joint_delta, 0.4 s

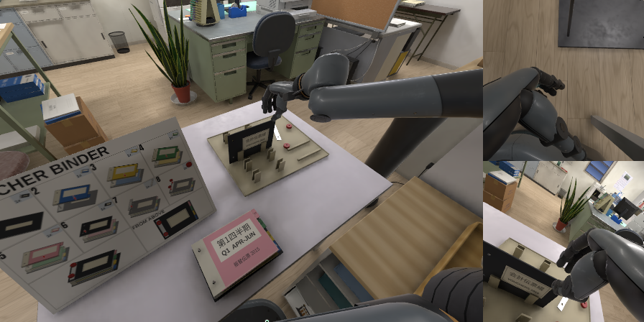R joints 102 83 -110 118 61 -27 62, 632 -177 913, 15 16 -98, 93 31 19, 23, tips 17 27 124, 25 66 124, 6 66 125, -14 67 121. L joints -50 21 -19 49 -135 -18 -58, -86 326 323, 69 -11 -72, 56 -54 62, 96, tips 17 13 122, 29 -106 123, 6 -107 125, -18 -107 121. Torso joints 510. Base. Head -8 48. Camera 128 -11 1263, 66 -9 -74, -14 -99 0

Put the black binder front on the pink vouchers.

R420509538469345577600501t500500500i500500500m500500500r500501500 L499500501501500501499500t500500500i500500500m500500500 B500500500 E501500
